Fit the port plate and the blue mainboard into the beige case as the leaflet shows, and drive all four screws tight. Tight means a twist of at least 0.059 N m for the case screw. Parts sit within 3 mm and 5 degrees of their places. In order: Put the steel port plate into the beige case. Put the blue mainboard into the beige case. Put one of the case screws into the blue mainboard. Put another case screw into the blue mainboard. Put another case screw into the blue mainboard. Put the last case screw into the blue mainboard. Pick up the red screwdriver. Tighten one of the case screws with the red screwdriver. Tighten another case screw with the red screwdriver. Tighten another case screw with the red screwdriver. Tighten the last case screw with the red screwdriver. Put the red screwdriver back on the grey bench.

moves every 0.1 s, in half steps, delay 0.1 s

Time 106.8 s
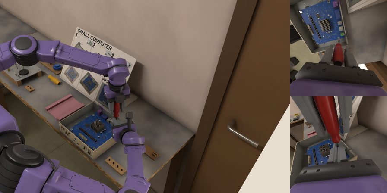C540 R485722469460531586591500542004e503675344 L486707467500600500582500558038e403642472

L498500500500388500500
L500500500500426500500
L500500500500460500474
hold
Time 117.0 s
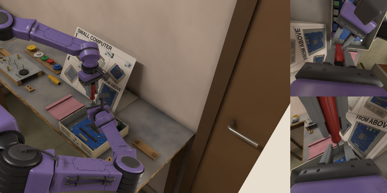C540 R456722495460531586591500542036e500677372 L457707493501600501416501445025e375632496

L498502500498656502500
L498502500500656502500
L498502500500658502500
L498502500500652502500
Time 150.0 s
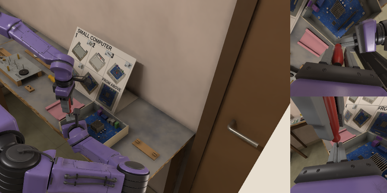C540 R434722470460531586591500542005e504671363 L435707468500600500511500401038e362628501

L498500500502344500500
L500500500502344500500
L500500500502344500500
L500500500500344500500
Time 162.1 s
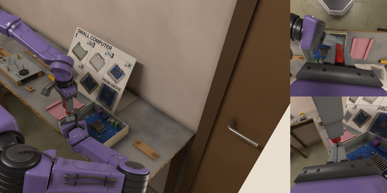C540 R434722470461531586591499542005e504671363 L435708468500600500442500581024e363623499

hold
hold
hold
hold
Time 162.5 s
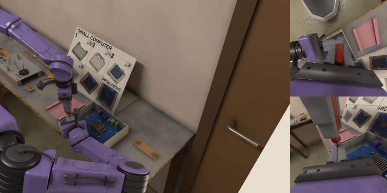C540 R434722470461531586591499542005e504671363 L435708468501600501484500599024e363623498

hold
L498502500500500502515
L498502500500500502514
hold
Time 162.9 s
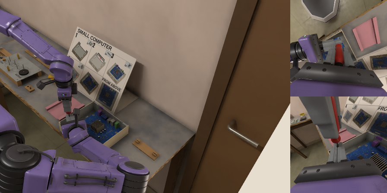C540 R434722470460531586591500542004e504671363 L435708468500600500485500599038e363623498

hold
L500498500500492500500
L500498500500454500500
L500498500500408500500
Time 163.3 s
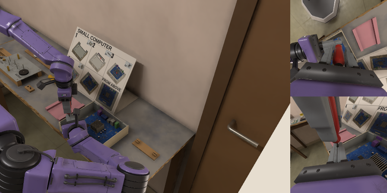C540 R434722470460531586591500542004e504671363 L435708468500600500483500599038e363623498

L500498500500370500500
L500498500500352500500
L500498500500346500500
L500500500500344500500
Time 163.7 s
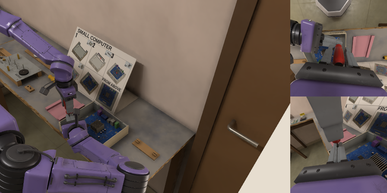C540 R434722470460531586591500542004e504671363 L435708468500600500434500575038e363624499

L500500500500344500500
L498500500500344500500
L498500500500344500500
L498500500502344500500
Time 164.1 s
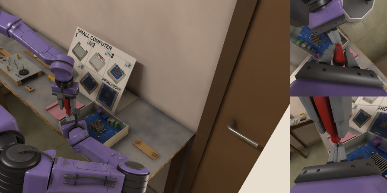C540 R434722470460531586591500542004e504671363 L435708468500600500400500502038e362625499

L500500500502344500500
L500500500502344500500
L500500500500344500500
L500500500500344500500
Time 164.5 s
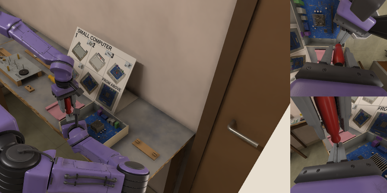C540 R434722470460531586591500542004e504671363 L435708468500600500431500427038e362626500

L500498500500344500500
L500498500500344500500
L498500500500344500500
L498500500500344500500
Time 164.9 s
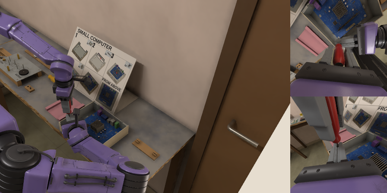C540 R434722470460531586591500542004e504671363 L435708468500600500508500400038e362628500

L498500500502344500500
L500500500502344500500
L500500498500344502500
L500500500500344500500
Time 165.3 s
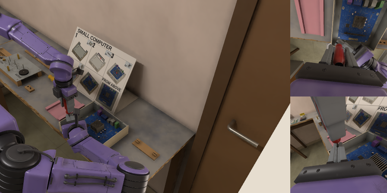C540 R434722470460531586591500542004e504671363 L435708468500600500585500447038e361630501

L500500500500344500500
L500500500500346500500
L498500500500366500500
L500500500500390500500
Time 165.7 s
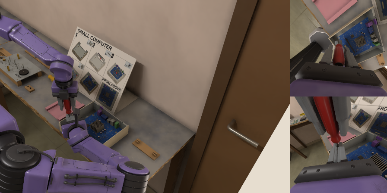C540 R434722470460531586591500542004e504671363 L435708468500600500598500518038e361632502

L500500498500430500500
L500500498500462500474
hold
hold
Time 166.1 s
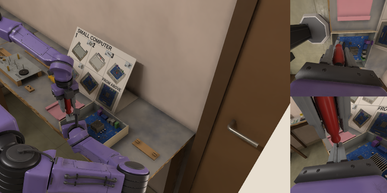C540 R434722470460531586591500542004e504671363 L435708468501600500578499562024e361633503

hold
L498500500500508502500
L498500500500546502500
L498500500500592502500
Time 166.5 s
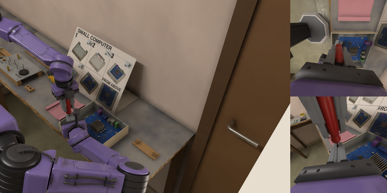C540 R434722470460531586591500542004e504671363 L435708468501600500579499561024e361633502

L498502500500628500500
L498502500500648500500
L498502500500654500500
L498502500500656502500
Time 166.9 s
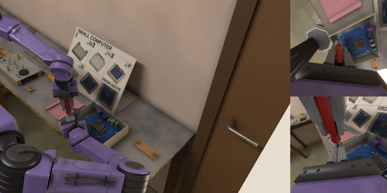C540 R434722470461531586591499542005e504671363 L435708468501600500599499512024e361631502

L498502500500656502500
L498502500500656502500
L498502500500656500500
L498502500500656500500
